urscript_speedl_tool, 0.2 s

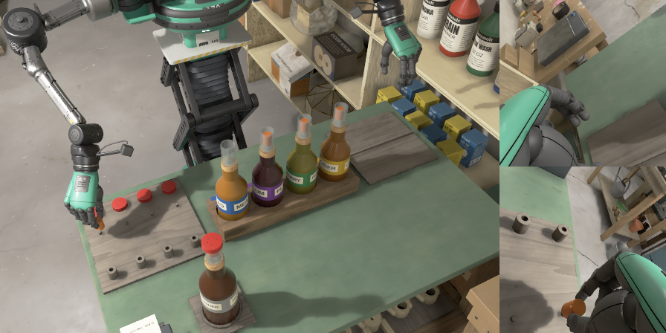R -412 977 783, -1 100 0, -11 0 -99, 7, tips 15 31 125, 16 61 126, 6 44 68, -10 41 60, -21 40 55. L 357 786 1093, -1 100 0, -48 0 88, 53, tips 15 -13 124, 24 -80 126, 7 -81 125, -10 -40 66, -22 -40 59. Base. Camera 1043, -2 71 70, 100 3 0

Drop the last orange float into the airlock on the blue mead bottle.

speedl(in_tool([0.115, -0.027, -0.161, -0.01, 0.00, -0.15]), a=5) # right
rq_move(255) # right
set_thumb([0.000, 0.000, 0.000]) # right
set_index([0.000, 0.000, 0.000]) # right
set_middle([0.000, 0.000, 0.000]) # right
set_ring([0.000, 0.000, 0.000]) # right
set_little([0.000, 0.000, 0.000]) # right
speedl(in_tool([0.000, 0.000, 0.000, 0.00, 0.00, 0.00]), a=5) # left
rq_move(115) # left
set_thumb([0.000, 0.000, 0.000]) # left
set_index([0.000, 0.000, 0.000]) # left
set_middle([0.000, 0.000, 0.000]) # left
set_ring([0.000, 0.000, 0.000]) # left
set_little([0.000, 0.000, 0.000]) # left
set_base([0.000, 0.000, 0.00])
